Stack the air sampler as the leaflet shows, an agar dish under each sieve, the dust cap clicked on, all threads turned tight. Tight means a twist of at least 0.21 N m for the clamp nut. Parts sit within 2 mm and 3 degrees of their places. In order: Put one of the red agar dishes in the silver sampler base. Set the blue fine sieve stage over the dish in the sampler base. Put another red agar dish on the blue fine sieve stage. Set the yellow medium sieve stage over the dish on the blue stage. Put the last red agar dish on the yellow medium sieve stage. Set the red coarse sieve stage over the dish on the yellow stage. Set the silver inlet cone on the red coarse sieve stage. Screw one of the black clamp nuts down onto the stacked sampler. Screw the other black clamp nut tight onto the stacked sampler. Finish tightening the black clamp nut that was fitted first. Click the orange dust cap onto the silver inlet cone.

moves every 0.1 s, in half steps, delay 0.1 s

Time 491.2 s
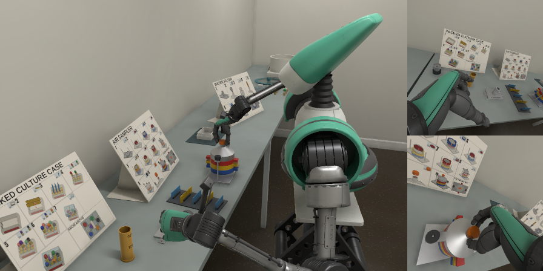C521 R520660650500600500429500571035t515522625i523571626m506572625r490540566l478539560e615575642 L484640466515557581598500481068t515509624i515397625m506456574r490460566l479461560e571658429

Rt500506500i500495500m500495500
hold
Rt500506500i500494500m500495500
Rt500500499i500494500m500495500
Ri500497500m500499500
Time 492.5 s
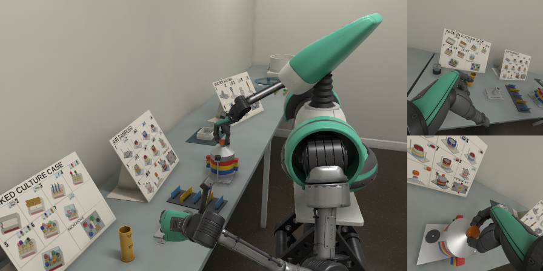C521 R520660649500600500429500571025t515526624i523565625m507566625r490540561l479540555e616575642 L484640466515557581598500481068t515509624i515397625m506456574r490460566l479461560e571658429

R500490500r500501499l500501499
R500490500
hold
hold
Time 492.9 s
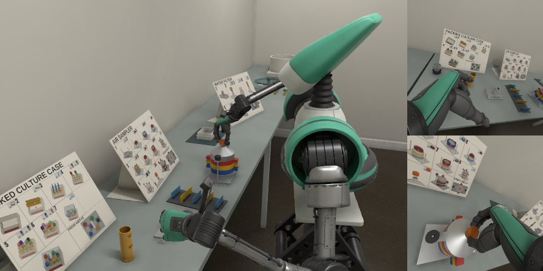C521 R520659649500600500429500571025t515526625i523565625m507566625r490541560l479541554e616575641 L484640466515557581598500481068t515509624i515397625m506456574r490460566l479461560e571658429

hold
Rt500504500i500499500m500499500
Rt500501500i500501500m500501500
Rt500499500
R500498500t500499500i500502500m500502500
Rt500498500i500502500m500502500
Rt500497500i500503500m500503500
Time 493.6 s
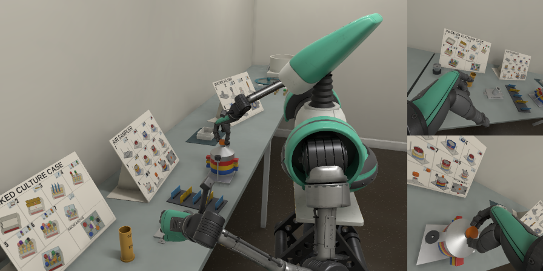C521 R520658650500600500429500571028t515524625i523567625m507567626r490541560l479541554e616574641 L484640465515557581598500481068t515509624i515397625m506456574r490460566l479461560e571658429

Rt500495500i500506500m500506500r500500502l500500502
Rt500497500l500499504
Ri500504500
Rr500500502l501499503
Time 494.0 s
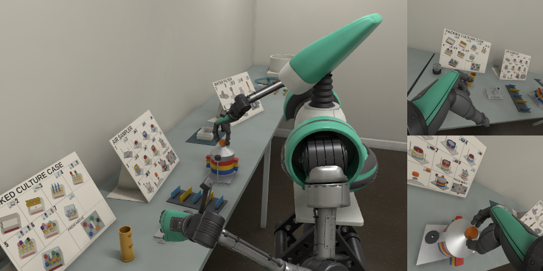C521 R520658650500600500429500571038t515519625i524572625m507573626r490541561l478540556e616575641 L484640466515557581598500481068t515509624i515397625m506456574r490460566l479461560e571658429

Rl500500501
Rr500500502l500500501
R500496500r500500502
R500490500
R500480500r500500502l501499501
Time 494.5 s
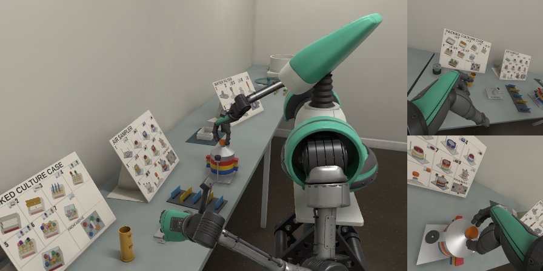C521 R520658650500600500429500571040t515519625i524574625m507574626r490541564l478540559e616574641 L484640466515557581598500481068t515509624i515397625m506456574r490460566l479461560e571658429

R499470498r500499501
R499458498
R502446499
R500446493495498503500
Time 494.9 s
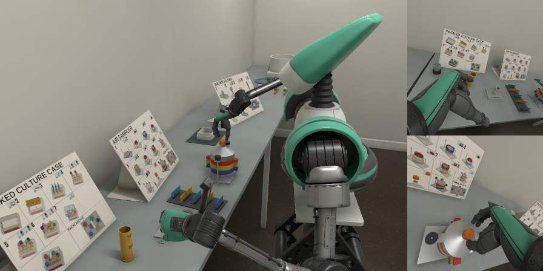C521 R520652650500600500429500571040t515519625i524574625m507574626r490540566l479539560e618572640 L484640466515557581598500481068t515509624i515397625m506456574r490460566l479461560e571658429

R497462481488492508500
R493472468481486511500
R493476464475484512500
R492474460471484515500
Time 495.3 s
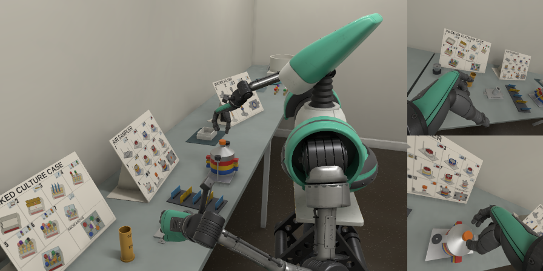C521 R519643644495599490424503565040t515519625i524574625m507574626r490540566l479539560e623568636 L484640465515557581598500481068t515509624i515397625m506456574r490460566l479461560e571658429

R491472458471482515500
R491470458471482515500
R491472458471482515500
R491474458472484516500
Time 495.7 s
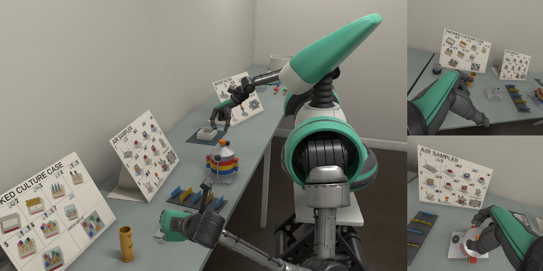C521 R517637636488595471417507556040t515519625i524574625m507574626r490540566l479539560e626569635 L484640465515557581598500481068t515509624i515397625m506456574r490460566l479461560e571658429

R491474458472484516500
R491474458471482515500
R491474458471482515500
R490474456471482515500
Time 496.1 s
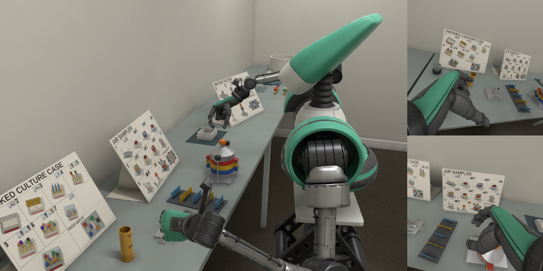C521 R515631626483585451410507543040t515519625i524574625m507574626r490540566l479539560e629574635 L484640466515557581598500481068t515509624i515397625m506456574r490460566l479461560e571658429

R490474456471482515500
R490476456471482515500
R490476456471482515500
R490478461476484514500
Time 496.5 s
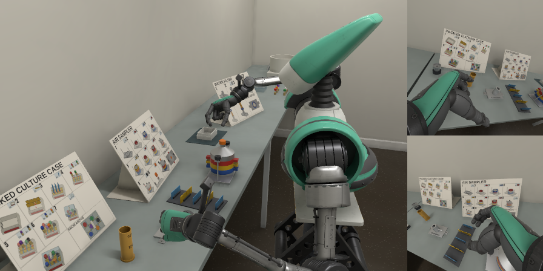C521 R513625616482571432405505530040t515519625i524574625m507574626r490540566l479539560e629581637 L484640466515557581598500481068t515509624i515397625m506456574r490460566l479461560e571658429

R492482470481488511500
R495488479486492507500
R497492488491496504500
R498496494495498503500
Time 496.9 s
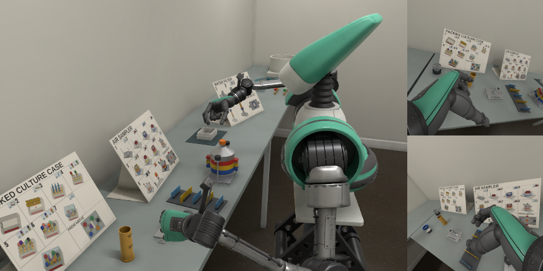C521 R511621608484559420402500520040t515519625i524574625m507574626r490540566l479539560e627586639 L484640466515557581598500481068t515509624i515397625m506456574r490460566l479461560e571658429

R501498497498498501500
hold
hold
hold
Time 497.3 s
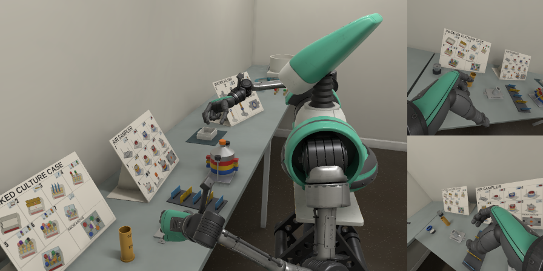C521 R511620607485557420402500518040t515519625i524574625m507574626r490540566l479539560e627587639 L484640466515557581598500481068t515509624i515397625m506456574r490460566l479461560e571658429

hold
hold
hold
hold
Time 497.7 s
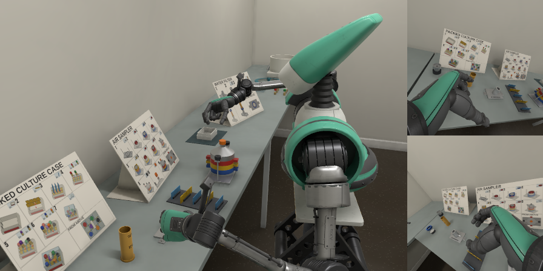C521 R511620608485557420402500518040t515519625i524574625m507574626r490540566l479539560e627587639 L484640466515557581598500481068t515509624i515397625m506456574r490460566l479461560e571658429

hold
hold
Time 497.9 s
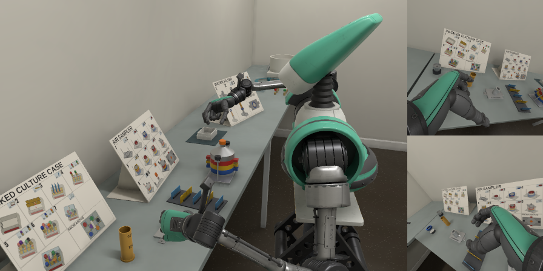C521 R511620608485557420402500519040t515519625i524574625m507574626r490540566l479539560e627587639 L484640466515557581598500481068t515509624i515397625m506456574r490460566l479461560e571658429

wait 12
R500500500
done
